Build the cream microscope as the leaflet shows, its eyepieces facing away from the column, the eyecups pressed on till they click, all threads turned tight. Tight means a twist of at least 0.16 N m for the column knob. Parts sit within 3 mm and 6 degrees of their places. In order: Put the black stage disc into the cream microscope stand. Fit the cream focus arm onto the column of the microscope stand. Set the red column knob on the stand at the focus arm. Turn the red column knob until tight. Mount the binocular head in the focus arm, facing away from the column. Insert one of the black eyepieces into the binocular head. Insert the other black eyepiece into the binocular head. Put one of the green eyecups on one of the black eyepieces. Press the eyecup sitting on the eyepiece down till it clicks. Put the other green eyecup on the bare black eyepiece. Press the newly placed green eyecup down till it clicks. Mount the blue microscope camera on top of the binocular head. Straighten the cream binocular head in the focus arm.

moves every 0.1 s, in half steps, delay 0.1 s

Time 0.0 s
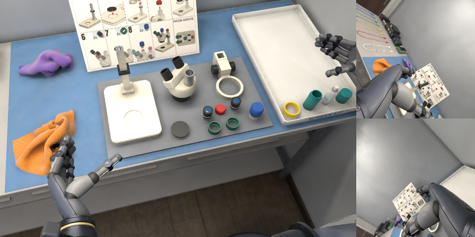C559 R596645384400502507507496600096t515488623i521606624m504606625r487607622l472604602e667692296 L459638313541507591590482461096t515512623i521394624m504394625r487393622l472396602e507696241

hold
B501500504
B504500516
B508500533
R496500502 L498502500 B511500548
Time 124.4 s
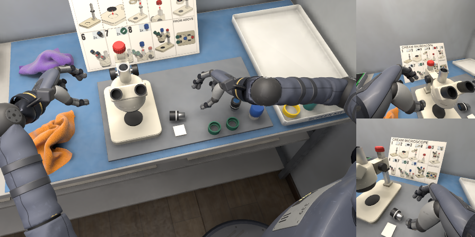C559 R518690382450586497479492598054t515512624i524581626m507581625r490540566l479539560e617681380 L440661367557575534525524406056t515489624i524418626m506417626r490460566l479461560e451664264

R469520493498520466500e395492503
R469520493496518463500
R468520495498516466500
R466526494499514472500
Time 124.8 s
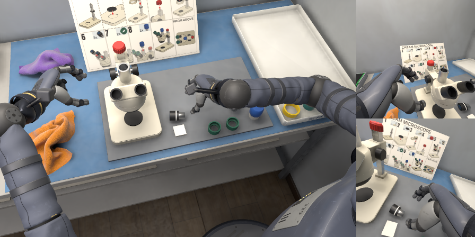C559 R512695381474596499492498600054t515512624i524581626m507581625r490540566l479539560e595679380 L440661367557575534525524406056t515489624i524418626m506417626r490460566l479461560e451664264

R468532495498512478500
R474532497499508486500
R482526500
R492514501
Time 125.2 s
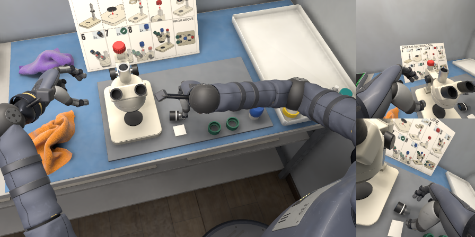C559 R506701380488599500499500600054t515512624i524581626m507581625r490540566l479539560e586679377 L440661367557575534525524406056t515489624i524418626m506417626r490460566l479461560e451664264

R500504500498500500500
hold
R500500500500500500500
R498502500
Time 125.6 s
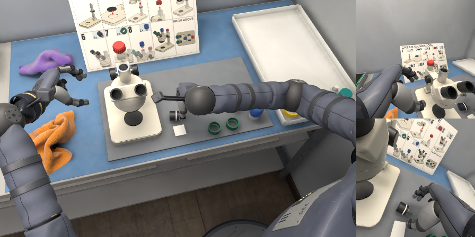C559 R505703380488599500499500600054t515512624i524581626m507581625r490540566l479539560e585679376 L440661367557575534525524406056t515489624i524418626m506417626r490460566l479461560e451664264

R494510497
R488518497
R482528498
R478534498
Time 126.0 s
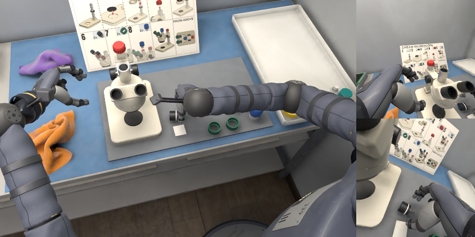C559 R504705380488599500499500600054t515512624i524581626m507581625r490540566l479539560e584680375 L440661367557575534525524406056t515489624i524418626m506417626r490460566l479461560e451664264

R482532498
R486524499
R490514501
R494508501
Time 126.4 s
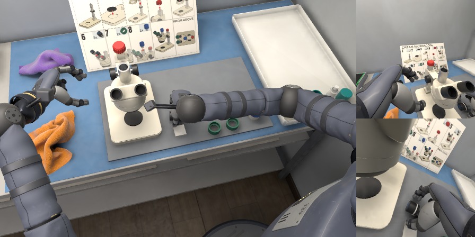C559 R500712380488599500499500600054t515512624i524581626m507581625r490540566l479539560e582682373 L440661367557575534525524406056t515489624i524418626m506417626r490460566l479461560e451664264

hold
Rt501501500
hold
Rt502501500
Rt501505500i500496500m500496500
Rt501512500i500488500m500488500
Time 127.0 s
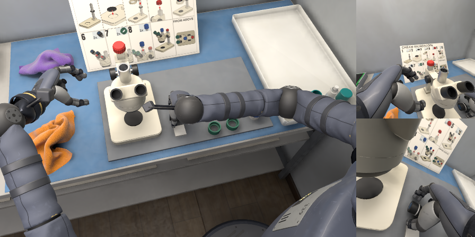C559 R499712380488599500499500600053t514512624i524580626m507580625r490540566l479539560e582682373 L441661367557575534525524406056t515489624i524418626m506417626r490460566l479461560e451664264

Rt501512500i500488500m500488500
Rt501511500i500487500m500488500
Rt500510500i500488500m500488500
Rt500504500i499496500m500495500
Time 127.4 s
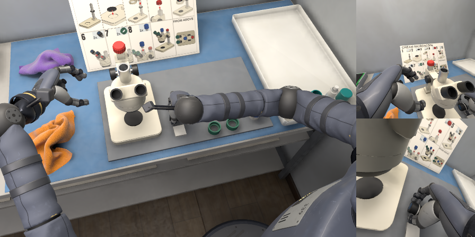C559 R499712380488599500499500600028t515523625i525566626m507566626r490540566l479539560e582682373 L440661367557575534525523406056t515489624i524418626m506417626r490460566l479461560e451664264

Rt500507498i499497498m499498498r500500499l500500499
Rt502515496i498495498m499496497r500500497l500500497
Rt502521494i499491497m499492496l501500497
R502494498r500500497
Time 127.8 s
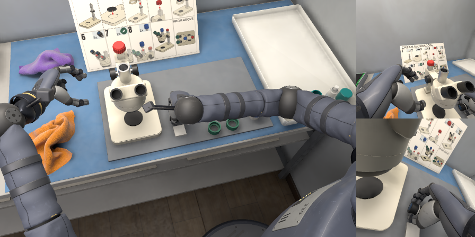C559 R499712380488599500499500600027t515524624i524566626m506566625r490540564l479539557e582682373 L440661367557575534525524406056t515489624i524418626m506417626r490460566l479461560e451664264

R506488499t502521494i499488496m500489496r500500497l501501498e501492508
R514474501l500500498
R522460500502498500500i498488497r500500497l500500498
R525450497501496506500i498489497l500500498
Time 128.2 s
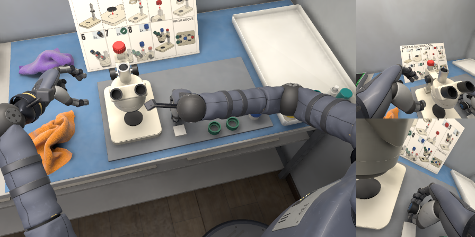C559 R502707380488599500499499600026t515524624i524565625m507566625r490540560l479539555e584680375 L440661367557575534525524406056t515489624i524418626m506417626r490460566l479461560e451664264

R525448491501494512500r500501497l500501498
R522450486500488518500
R512454481501484526500m499490497r500501498l500501498
R507456477503482530500e545502513
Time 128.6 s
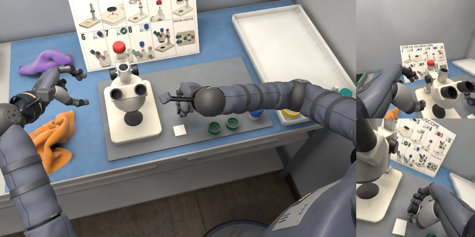C559 R506696377474597500491498600026t515524624i524565625m507566625r490541558l479541553e591680378 L440661367557575534525524406056t515489624i524418626m506417626r490460566l479461560e451664264

R505458474503480532500e547502511
R505460474503480532500r499501499l500501499e550506507
R505460476501480532500e550508505
R505460476501480532500e550506503
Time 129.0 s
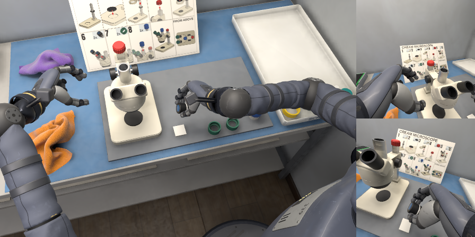C559 R506687371452588496477492597026t515524624i524565625m506566626r490542556l478542551e601681379 L440661367557575534525524406056t515489624i524418626m506417626r490460566l479461560e451664264

R505460476503482532500
R503460476503482532500
R503460476502480534500
R496462479502480534500
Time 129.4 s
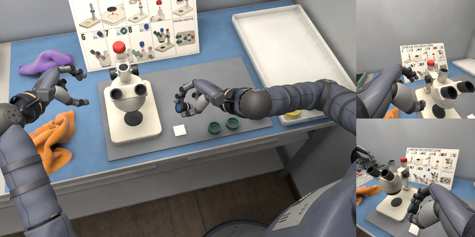C559 R505678366433573489467483593026t515524624i524565625m506566626r490542556l478542551e612683379 L440661367557575534525524406056t515489624i524418626m506417626r490460566l479461560e451664264

R490462483501480532500
R479460488501480532500
R473462491502480534500e521504494 L500500500
R469462493502480534500e513506495
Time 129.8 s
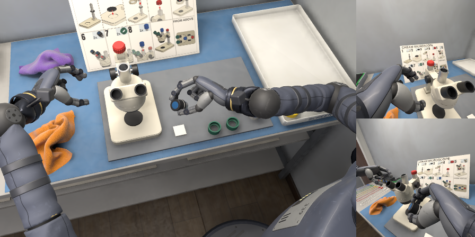C559 R501669362419555479459472587026t515524624i524565625m506566626r490542556l478542551e618684378 L440661367557575534525524406056t515489624i524418626m506417626r490460566l479461560e451664264

R467462492503480532500e503510492
R467462492503482532500e495512489
R465462492502482534500
R465460492502480534500
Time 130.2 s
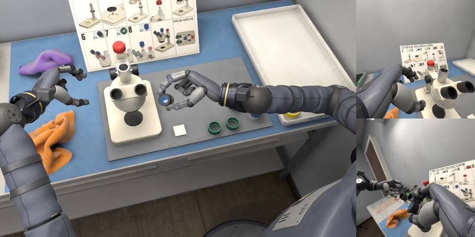C559 R493659360412535468455459580026t515524624i524565625m506565626r490542556l478542551e617686376 L441661367557575534525524406056t515489624i524418626m506417626r490460566l479461560e451664264

R465460492502480534500
R466462494501480532500
R466468494501482530500
R470480501501486526500
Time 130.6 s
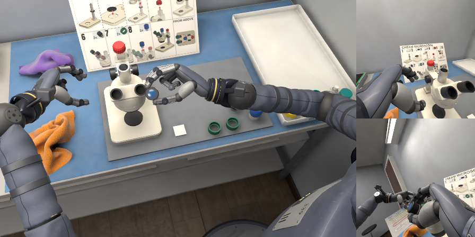C559 R485651359412514455455447572026t515524624i524565625m506565626r490542556l478542551e611690373 L441661367557575534525524406056t515489624i524418626m506417626r490460566l479461560e451664264

R475494507502490520500
R485506512501494512500
R493510511
R499506506500500502500
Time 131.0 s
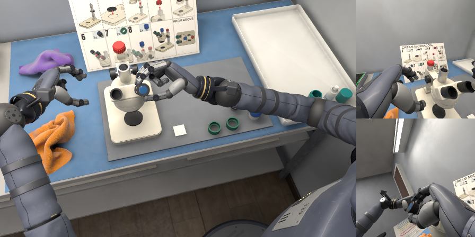C559 R481651361413505450457443569026t515524624i524565625m506565626r490542556l478542551e607692370 L440661367557575534525524406056t515489624i524418626m506417626r490460566l479461560e451664264

hold
R500500500
hold
hold
hold
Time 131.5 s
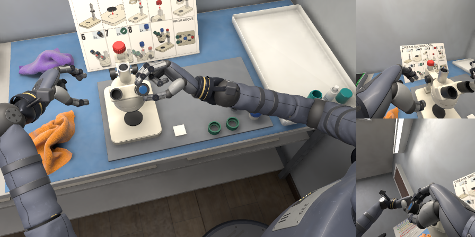C559 R481651361413505450457442569026t515524624i524565625m506565626r490542556l478542551e607693370 L440661367557575534525524406056t515489624i524418626m506417626r490460566l479461560e451664264

R498500500500500498500
R496502502
R495506506500502498500
R495508506502502498500
R497510506t501521494m500490496r500501499
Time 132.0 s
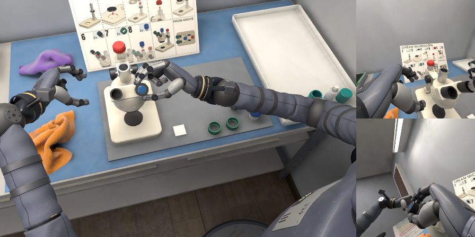C559 R480652362413506451457443570026t515524624i524565625m506565626r490542556l478542551e607692370 L440661367557575534525524406056t515489624i524418626m506417626r490460566l479461560e451664264

R499510508
R499514510
R497514512
R497512510
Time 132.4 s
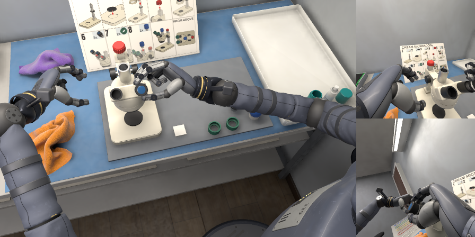C559 R480655363413507451457442569026t515524624i524565625m507566625r490543556l478542551e607693370 L441661367557575534525524406056t515489624i524418626m506417626r490460566l479461560e451664264

R499510508
hold
hold
hold
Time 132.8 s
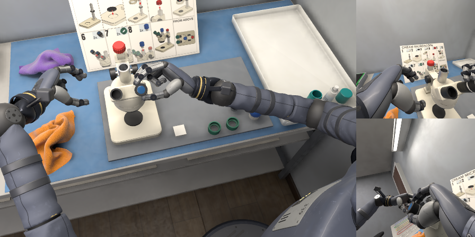C559 R480656365413507451457442569026t515524624i524565625m507565625r490543556l478542551e607693369 L441661367557575534525524406056t515489624i524418626m506417626r490460566l479461560e451664264

hold
hold
R498502502
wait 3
Rt500511498i499495499m500495498
R502500502t499500500i499500500m500499500
R506496501t500499500i500501500m500501500
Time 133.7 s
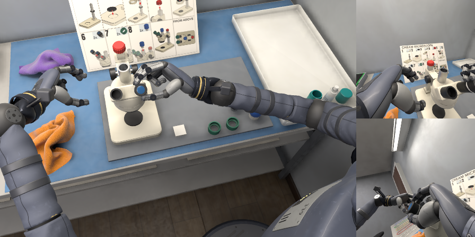C559 R479657365413507451457442569027t515524625i524566626m507566625r490543556l478542551e607693369 L441661367557575534525524406056t515489624i524418626m506417626r490460566l479461560e451664264

R512490499t500498500i500503500m500503500
R522482498t500497500i500504500m500504500
R532476499500498498500t500493500i500509500m500509500r500499502l500499501
R542480504501494494500t500490500i500513500m500513500r500497503l501497503
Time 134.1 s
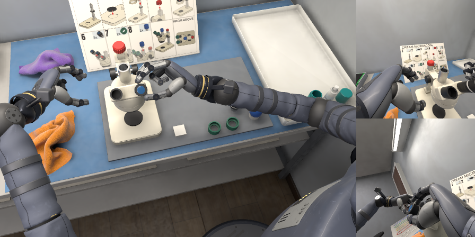C559 R483654365413507451456442569034t515520625i524570626m507569626r490543556l478542551e611691372 L440661367557575534525524406056t515489624i524418626m506417626r490460566l479461560e451664264

R545488511503490488500t500493500r500498506l500499504
R544506521504486480500m499506500r500499504l500499503
R541522529507482475500l500501504
R541530534507478473500r500500502l501499504
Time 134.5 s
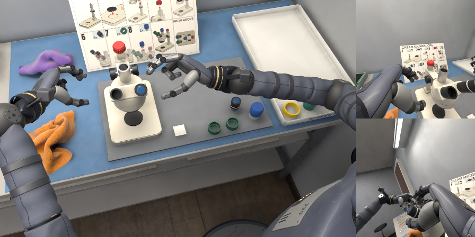C559 R492654368419518445445447564054t515512625i524581626m506581626r490540561l478540555e624672385 L441661367557575534525524406056t515489624i524418626m506417626r490460566l479461560e451664264

R540532536507478471500r500500502l501499504
R540532538507480471500r500500502
R540532538507480471500r500500502
R538534536507478469500r500500502e504396515
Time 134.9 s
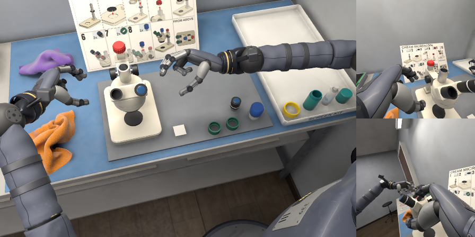C559 R502662375434536434426457551054t515512625i524581626m506582626r490540564l479539559e630644393 L441661367557575534525524406056t515489624i524418626m506417626r490460566l479461560e451664264

R539536534509478469500r500500502
R539536534509478469500
R539534534507478469500
R537536532507478469500
